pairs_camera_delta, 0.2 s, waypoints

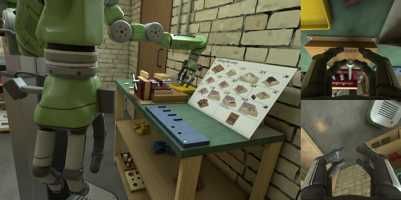R -109 109 271, -9 95 29, 7 -29 95, 27, tips 18 -22 147, 18 22 147, -18 22 147, -18 -22 147. L 197 -100 1107, -37 92 16, 36 30 -88, 34, tips 18 25 147, 18 -25 147, -18 -16 145, -18 15 144. Base. Camera 1153, 8 -95 -29

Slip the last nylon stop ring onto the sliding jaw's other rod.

R: position x=+0 y=+0 z=+0 grip=+1 index index_x=+0 index_y=+0 index_z=+0 middle middle_x=+0 middle_y=+0 middle_z=+0 ring ring_x=+0 ring_y=+0 ring_z=+0 | L: position x=-7 y=+1 z=-3 grip=+1 thumb thumb_x=+0 thumb_y=+1 thumb_z=+0 index index_x=+0 index_y=+0 index_z=+0 middle middle_x=+0 middle_y=+13 middle_z=-5 ring ring_x=+0 ring_y=-12 ring_z=-5 | base forward=+0 left=+0 turn_left=+0.0
